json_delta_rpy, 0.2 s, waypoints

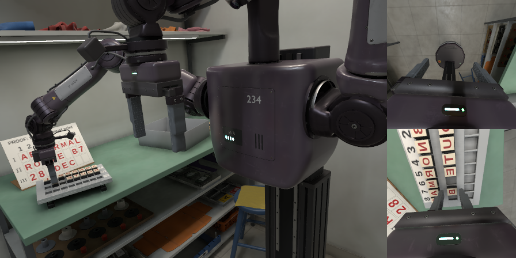R 444 -644 81, 0 0 -100, 15 99 0, 38. L 375 7 344, 0 0 -100, 0 -100 0, 110. Base. Camera 590 368 469, -61 -74 -27, -76 65 -8

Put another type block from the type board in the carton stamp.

{"right": {"position": {"x": -9.6, "y": -7.7, "z": 29.6}}, "left": {"position": {"x": -0.5, "y": 0.3, "z": 0.2}, "rotation": {"roll": 0.0, "pitch": -0.1, "yaw": 0.0}}, "base": {"forward": 0.0, "left": 0.1, "turn_left": 0.0}}
